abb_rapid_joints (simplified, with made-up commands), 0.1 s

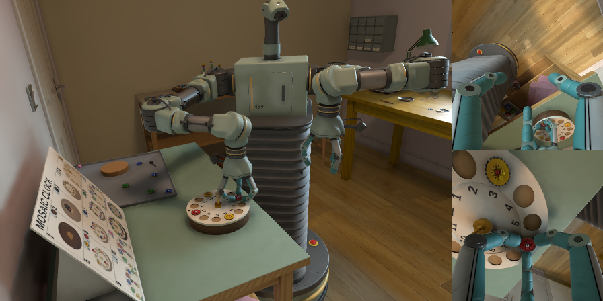R joints 84 24 -91 105 -130 107 100, 464 -67 837, 0 0 -100, -60 80 0, 26, tips 0 -21 132, 18 10 133, -19 9 133. L joints 104 45 -95 122 -114 108 69, 410 189 947, 0 0 -100, 90 44 0, 80, tips 0 48 147, 42 -24 147, -41 -24 146. Torso joints 296. Base. Camera 1308 112 1368, -89 -22 -39, -21 97 -6
T_ROB_R: MoveAbsJ [84.4,23.9,-90.7,104.5,-130.1,107.2,100.0], v10, fine, tool0;
T_ROB_R: g_MoveTo 25.7;
T_ROB_R: Set_thumb [0.0,-21.1,132.5];
T_ROB_R: Set_index [18.2,9.7,132.7];
T_ROB_R: Set_middle [-18.5,9.3,132.9];
T_ROB_L: MoveAbsJ [103.9,44.8,-95.0,122.1,-113.6,107.6,68.6], v10, fine, tool0;
T_ROB_L: g_MoveTo 79.7;
T_ROB_L: Set_thumb [0.0,48.1,146.7];
T_ROB_L: Set_index [41.6,-23.8,146.6];
T_ROB_L: Set_middle [-41.1,-23.6,146.4];
Set_torso [296.2];
Set_base [0.0,0.0,0.0];

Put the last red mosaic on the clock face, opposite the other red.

T_ROB_R: g_MoveTo 29.8;
T_ROB_R: Set_thumb [0.0,-23.1,132.5];
T_ROB_R: Set_index [19.2,10.4,132.6];
T_ROB_R: Set_middle [-21.0,10.2,132.1];
T_ROB_L: g_MoveTo 79.8;
T_ROB_L: Set_thumb [0.0,48.4,146.3];
T_ROB_L: Set_index [41.3,-23.6,146.9];
T_ROB_L: Set_middle [-40.7,-23.0,146.4];
Set_base [-0.1,0.0,0.0];
